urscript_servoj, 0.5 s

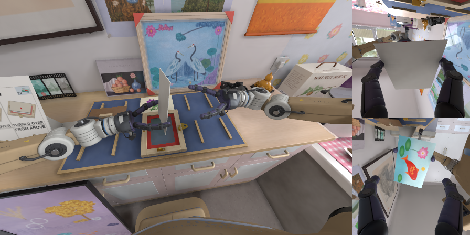R joints 88 59 -111 100 25 49 -6, 416 -137 190, 2 100 9, -100 2 0, 126, tips 0 -79 143, 0 79 144. L joints 74 42 -98 110 13 16 -12, 409 -11 158, 16 -99 6, 98 15 -14, 122, tips 0 70 147, 0 -69 147. Torso joints 377. Base. Head -10 47. Camera 114 -14 445, 67 -12 -73, -17 -99 0
servoj([1.5279, 1.0311, -1.9411, 1.7421, 0.4372, 0.8589, -0.1003]) # right
rq_move(0) # right
set_thumb([0.000, -0.079, 0.143]) # right
set_index([0.000, 0.079, 0.144]) # right
servoj([1.2965, 0.7408, -1.7053, 1.9129, 0.2256, 0.2753, -0.2136]) # left
rq_move(8) # left
set_thumb([0.000, 0.070, 0.147]) # left
set_index([0.000, -0.069, 0.147]) # left
set_torso([0.377])
set_base([0.000, 0.000, 0.0000])
set_head([-0.1704, 0.8199])

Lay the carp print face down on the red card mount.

servoj([1.9781, 1.0439, -2.1630, 1.7953, 0.0041, 0.8262, -0.1716]) # right
set_thumb([0.000, -0.078, 0.144]) # right
set_index([0.000, 0.079, 0.143]) # right
servoj([1.4390, 0.7800, -1.7034, 2.1776, -0.0081, -0.2205, 0.0579]) # left
rq_move(38) # left
set_thumb([0.000, 0.054, 0.150]) # left
set_index([0.000, -0.045, 0.151]) # left
set_torso([0.376])
set_base([0.000, 0.000, -0.0005])
